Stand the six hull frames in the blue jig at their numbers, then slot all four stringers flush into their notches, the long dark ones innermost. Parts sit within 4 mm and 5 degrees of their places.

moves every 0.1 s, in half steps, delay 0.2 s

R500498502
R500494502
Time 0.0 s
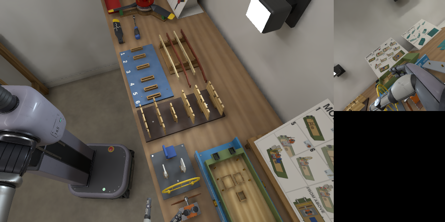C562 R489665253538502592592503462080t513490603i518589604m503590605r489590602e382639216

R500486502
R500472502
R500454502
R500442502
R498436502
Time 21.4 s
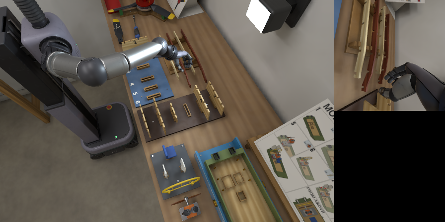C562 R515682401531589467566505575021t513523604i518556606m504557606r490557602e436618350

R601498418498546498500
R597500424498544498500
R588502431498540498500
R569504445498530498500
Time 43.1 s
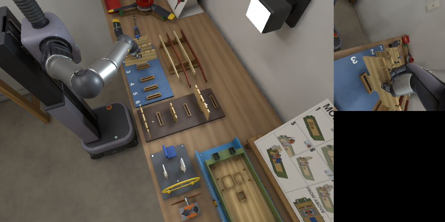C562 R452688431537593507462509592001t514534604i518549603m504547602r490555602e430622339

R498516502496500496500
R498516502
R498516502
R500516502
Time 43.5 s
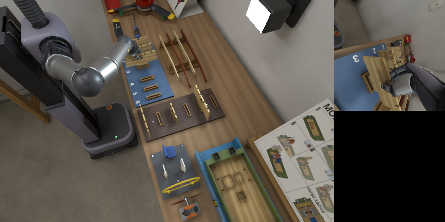C562 R452690431539592505462512592001t514534604i518549603m504547602r490555602e431621341

R500518502
R500520502
R500516502
R498512502
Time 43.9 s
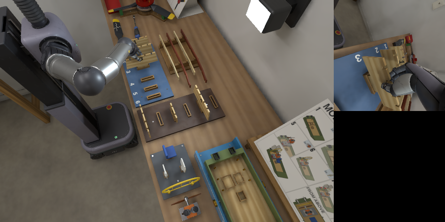C562 R453693431539592505462512592001t514534604i518549603m504547602r490555602e432621342

hold
hold
hold
hold
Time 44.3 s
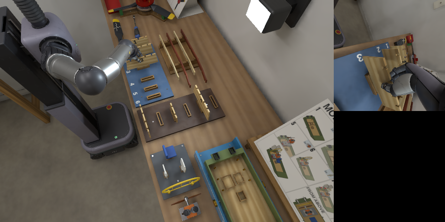C562 R453695431540592505462512592001t513534604i518548603m504547601r490555602e432621342

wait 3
Rt500506498i500497499m500498499
Rt499500500i500499500m500499500
R500494500t500499500i500502500m500502500r500502500
R500484500t500498500i500503500m500503500r500503500
R504466496500504500500t500497499i500504500m500504500r500505500
R511452493500508500500t500492500i500506501m500506501
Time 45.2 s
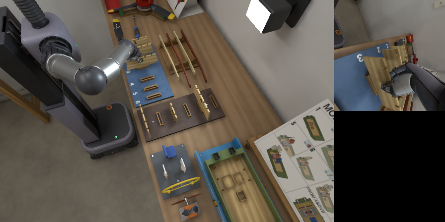C562 R453694431539592505462512592005t513532604i518550603m504549602r490557602e432621342

R526444482500516498500t500492500m500505502r500499500
R541444469500524498500t500493501m500504503e471506467
R558454457500536498500i500501501e469512461
R571468448500542496500
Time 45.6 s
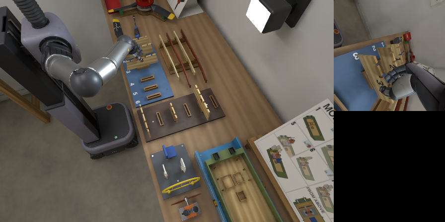C562 R456686428540591502469512594019t513524604i518556604m504555604r490558602e428621338

R577482442500546496500m500501501
R579492442500548496500
R577496442502548496500
R579498442500548496500
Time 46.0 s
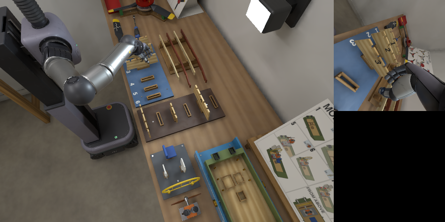C562 R469682418541591492495511599021t513522605i518556605m504556605r490557602e424623333

R579500440500548496500
R579498440500548496500
R579498440500548496500
R579498440500548496500e506504502
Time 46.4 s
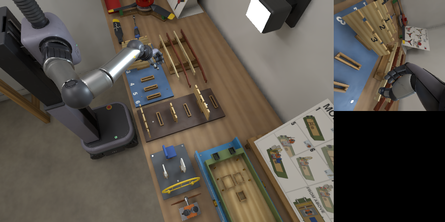C562 R483682407539590481523510597022t513522605i518556605m504557605r490557602e423624332

R579498440500548496500
R579500442500548496500
R579498442500548494500
R579498442500548496500
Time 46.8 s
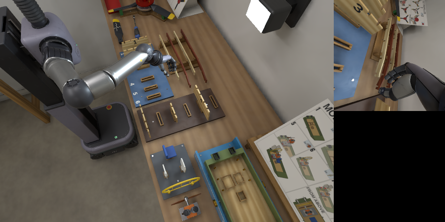C562 R496682396533590471550509586022t513522605i518556605m504557605r490557602e424624333

R579498440500548496500
R579498440502548496500
R579500440500546494500
R579498440500546494500
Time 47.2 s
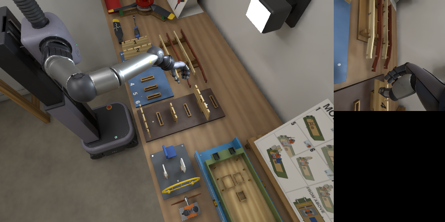C562 R510682385525590464572507569022t513522605i518556605m504557605r490557602e428622338

R577498444500544496500
R571500448500542496500e535506541
R558504459500534496500
R541508467500526496500
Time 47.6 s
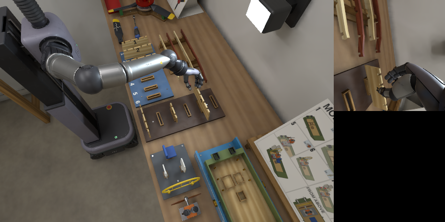C562 R523682375517589458588505547022t513522605i518556605m504557605r490557602e434620345

R524508482500516498500
R511510491
R502508498
hold
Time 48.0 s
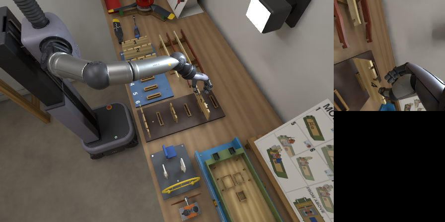C562 R529684371513589457593504536022t513522605i518556605m504557605r490557602e437622349

R498502502
hold
hold
hold
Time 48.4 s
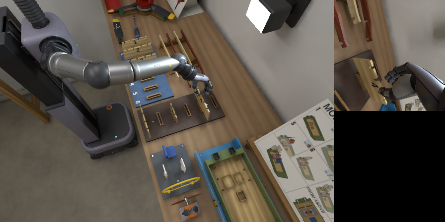C562 R529685371513589457593504536022t513522605i518556605m504557605r490557602e438622349

R498502502
R498510500
R498522500
R498532500
R498538502
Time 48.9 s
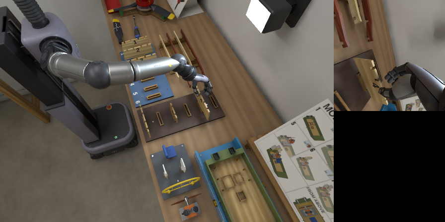C562 R529686370513589457593504536022t513522605i518556605m504557605r490557602e438623349

R498538502
R498532502
R498522502
hold
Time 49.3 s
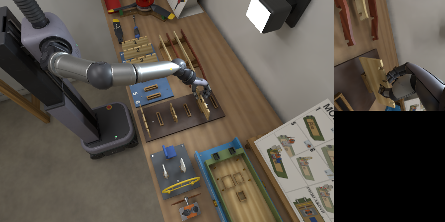C562 R529693371513589457593504536022t513522605i518556605m504557605r490557602e439625350

R498504502
hold
hold
hold
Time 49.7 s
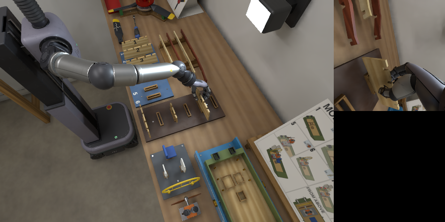C562 R529695371513589457593504536022t513522605i518556605m504557605r490557602e440625350

Rt500507500i500497500m499497500r500498500
Rt500509499i501494498m499494498
Rt501510499i500494499m500494498
Rt501510498i500494498m500494498
Rt502510498i500495499m501494498
